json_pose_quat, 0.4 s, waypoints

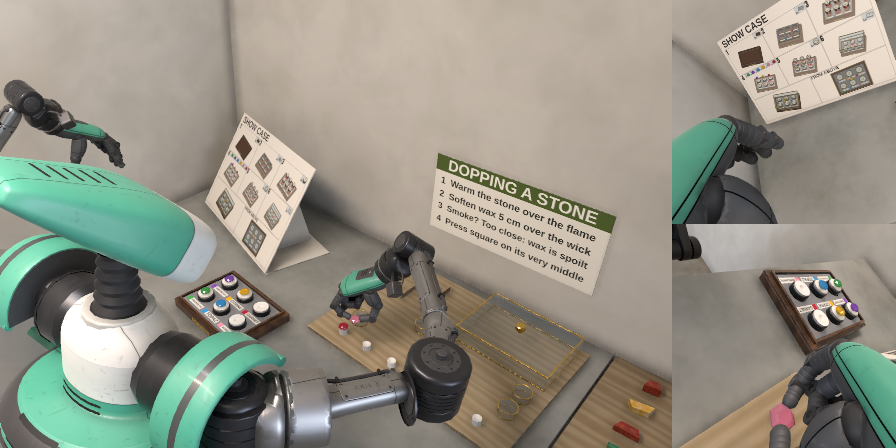R 503 -110 82, 0 1 -100, -37 93 1, 7, tips 18 31 107, 18 62 108, 7 44 65, -10 41 58, -22 41 53. L 331 462 325, 0 0 -100, -100 0 0, 96, tips 15 12 123, 21 -106 124, 4 -106 125, -13 -107 122, -28 -104 102. Base. Camera -309 -636 932, 69 49 -53, 59 -81 1
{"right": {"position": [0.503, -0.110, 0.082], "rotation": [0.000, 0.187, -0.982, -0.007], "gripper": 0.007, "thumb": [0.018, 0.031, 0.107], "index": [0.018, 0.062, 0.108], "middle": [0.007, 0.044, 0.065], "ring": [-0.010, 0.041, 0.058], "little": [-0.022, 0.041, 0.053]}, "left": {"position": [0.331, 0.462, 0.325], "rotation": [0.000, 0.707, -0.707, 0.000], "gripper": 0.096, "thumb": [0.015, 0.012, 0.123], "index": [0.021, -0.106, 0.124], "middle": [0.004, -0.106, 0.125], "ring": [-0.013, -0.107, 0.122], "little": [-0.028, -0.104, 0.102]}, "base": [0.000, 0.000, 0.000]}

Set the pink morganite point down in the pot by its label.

{"right": {"position": [0.463, -0.026, 0.096], "rotation": [0.003, 0.175, -0.984, -0.007], "gripper": 0.000, "thumb": [0.018, 0.034, 0.105], "index": [0.019, 0.057, 0.106], "middle": [0.007, 0.045, 0.064], "little": [-0.021, 0.041, 0.052]}, "left": {"position": [0.331, 0.463, 0.325]}}
